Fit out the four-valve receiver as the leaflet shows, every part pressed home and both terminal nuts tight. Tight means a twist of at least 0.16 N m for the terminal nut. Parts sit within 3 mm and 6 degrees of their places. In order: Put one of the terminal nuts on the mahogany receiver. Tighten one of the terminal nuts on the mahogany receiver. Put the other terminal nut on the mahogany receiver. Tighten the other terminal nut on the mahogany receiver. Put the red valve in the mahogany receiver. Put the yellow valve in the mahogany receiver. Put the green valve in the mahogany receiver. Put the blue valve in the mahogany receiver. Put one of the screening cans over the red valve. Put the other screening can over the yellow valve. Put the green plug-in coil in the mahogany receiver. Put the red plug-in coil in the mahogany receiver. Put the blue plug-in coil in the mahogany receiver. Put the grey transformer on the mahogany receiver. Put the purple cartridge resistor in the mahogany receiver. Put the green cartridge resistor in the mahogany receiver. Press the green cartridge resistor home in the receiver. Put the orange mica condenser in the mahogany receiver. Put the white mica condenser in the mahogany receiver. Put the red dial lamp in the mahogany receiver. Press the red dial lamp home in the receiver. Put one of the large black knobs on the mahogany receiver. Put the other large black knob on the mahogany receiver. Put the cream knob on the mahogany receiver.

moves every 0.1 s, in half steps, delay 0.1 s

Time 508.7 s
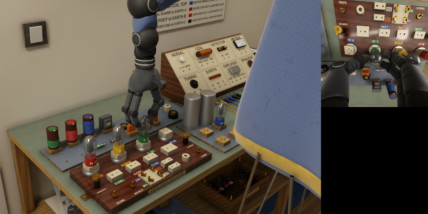C526 R491637501500600496426498433027t500475675i515526677m485524677e562510572

hold
hold
hold
hold
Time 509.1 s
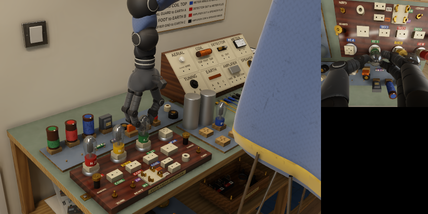C526 R491637501501600496426498433027t500475675i515526678m485524677e562510572

R500496497
R500494497
Rt500533484i500471489m500474490
hold
Rt500535483i500469488m500473489
hold
Rt500527488i500476491m500479492
R500496497t500510497i500492498m500493498
R500498497t500499500i500501500m500501500
Rt500498500i500502500m500502500
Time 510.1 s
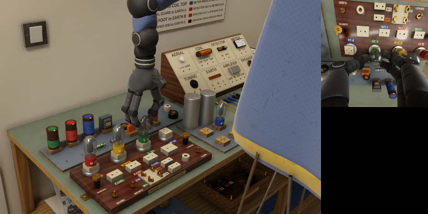C526 R491637501501600496426498433029t500474675i515527678m485525677e562510572

R500500497t500497500i500503500m500503500
hold
Ri500502500m500502500
R500494497t500497500i500503500m500504500
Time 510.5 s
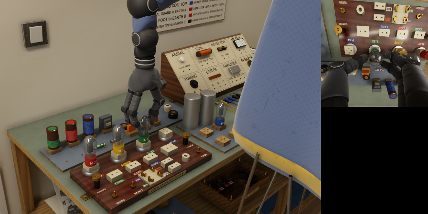C526 R490637501501600496426498433035t500471676i515530678m485528677e562510572

R500476497t500496500i500503500m500504500
R503454497t500496501m500504501
R510430503t500497501e521452510
R524416512e537442515
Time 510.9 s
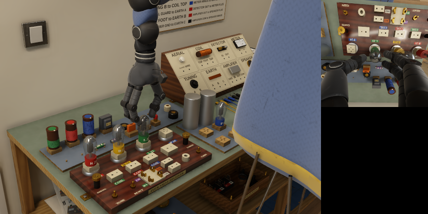C526 R491630501500600496426498433043t500467676i515533678m485532678e562508573

R554440532e569460527
R585474551t500499500e597474537
R600498561501500498500e602458534
R599506562e602462528
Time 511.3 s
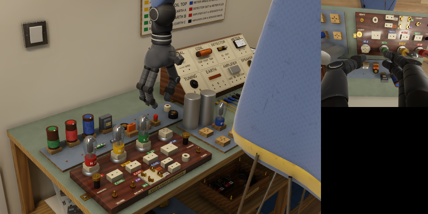C526 R505620510500600497426498433045t500466677i515533678m485533678e577498578

R599512560e615490528
R599506560501500498500e624500526
R600510561503500500500e631510521
R600510561e632512514
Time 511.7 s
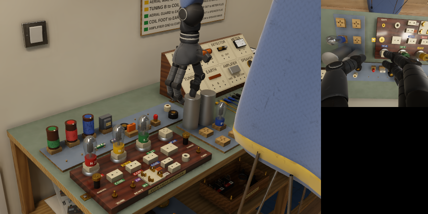C526 R527623523500600498426499433045t500465677i515533678m485533678e601493584

R600510561e633510507
R596512560503500500500e635520501
R591516553e632530496
R581520547e617530491
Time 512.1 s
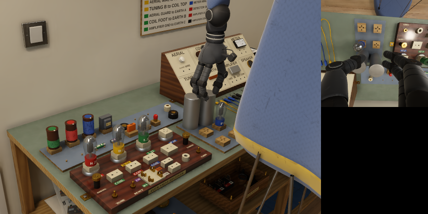C526 R548626537500600499426499432045t500465677i515533678m485533678e630495586

R557522535
R534524521
R514514509
hold
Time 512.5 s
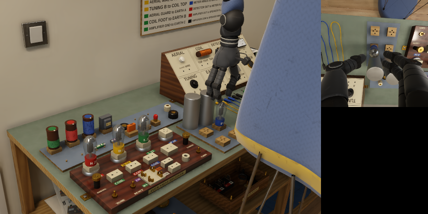C526 R560631544500600499426499433045t500465677i515533678m485533678e648501584

hold
hold
hold
hold
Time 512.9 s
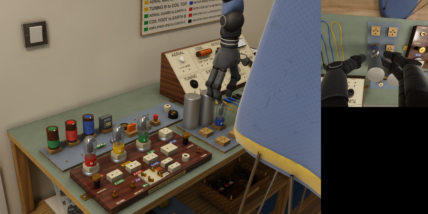C526 R560631544500600499426500433045t500465677i515533678m485533678e649501584

hold
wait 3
R498496496
hold
hold
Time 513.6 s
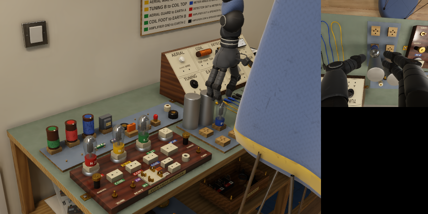C526 R559631544500600499426500433045t500465677i515533678m485533678e648501584

hold
R500522497503498500500
R500546497
R500552497
R500542497
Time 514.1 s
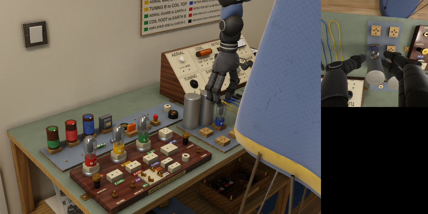C526 R559636544500600500427500432045t500465677i515533678m485533678e646504584

R501524496e502514501
R501506496e504502501
hold
hold
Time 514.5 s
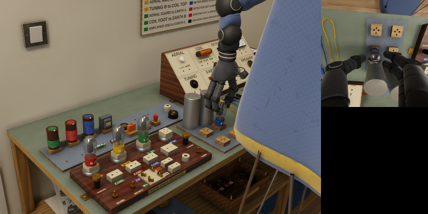C526 R559642544500600500427501432045t500465677i515533678m485533678e645507585

Rt500505500i500495500m500494500
hold
Rt500505500i500495500m500494500
Rt500505500i500495500m500494500
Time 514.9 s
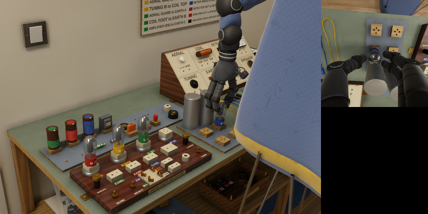C526 R559642544500600500427501432040t500468677i515531678m485530678e645507584

Rt500505500i500495500m500494500
Rt500499500i500499500m500494500
Rt500503499i500498499m500498499
Rt500508497i500495498m500496498
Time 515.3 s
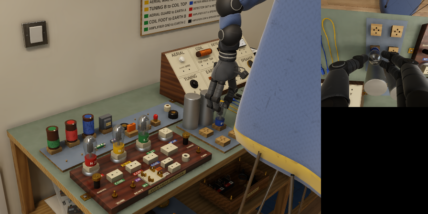C526 R559642544500600500427500432032t500471677i515527678m485524679e645507585

Rt500511497i500494498m500495498
hold
R500494497m500494498
R500488497t500508498
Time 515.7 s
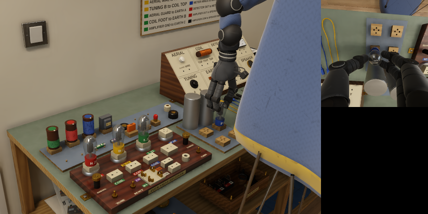C526 R559642544500600500427500432030t500472676i515527678m485524678e645507585

R500484497i500493498
R500482497
R500480497
R500480497
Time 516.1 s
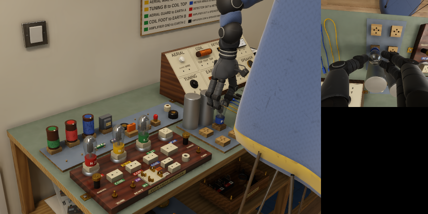C526 R559640544500600501427500432030t500472676i515527678m485524678e646506584

R500480497
R500480497
R500484497
hold
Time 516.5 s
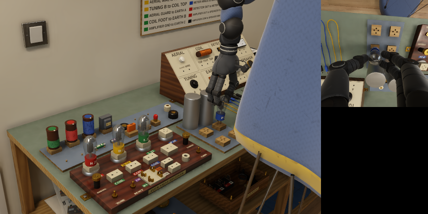C526 R559636544500600500427500432030t500472676i515527678m485524678e647504584

hold
hold
R497474495t500515495i500489497m500489497
R495446493t500524490i500482494m500482493e508474496
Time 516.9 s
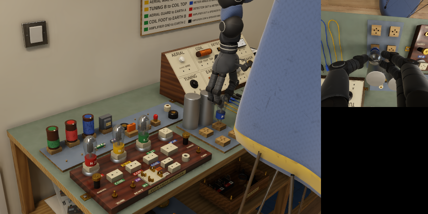C526 R560635544500600500427500432030t500472676i515527678m485524678e647504584

R489418491t500529487i500477492m500478491e511456496
R485398487t500528488e507448495
R471388481t500531486i500474490m500476490e490438497
R454394474t500534484i500471489m500473489e460438498
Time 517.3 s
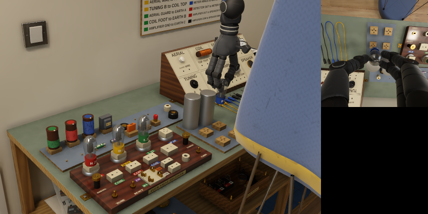C526 R557617542499600501427500432028t500474676i515526678m485523677e648495583

R425432458t500536482i500470488m500472488e415456504
R400474445e374480507
R388506440t500533484i500471489m500473489e356496504
R391524440t500530487i500474491m500476491e367508500
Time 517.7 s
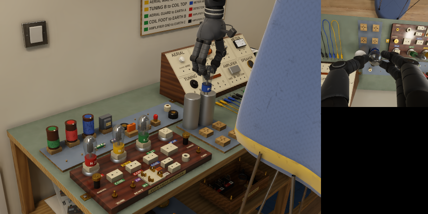C526 R539605534500600501427501432027t500475675i515526678m485523677e629485584

R401546443t500527489i500477492m500479492e378530496
R412564447t500530486i500474490m500476490e386548493
R422572453t500534484i500471489m500473489e401556490
R431570461t500535483i500470488m500472488e418558489
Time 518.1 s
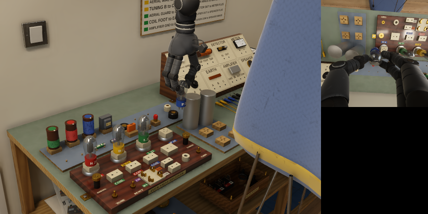C526 R518617523501600500427501432027t500474675i515526678m485523677e599489583

R452560473e447550492
R473544482e474538497
R491524489e494524500
R498506496e502506501
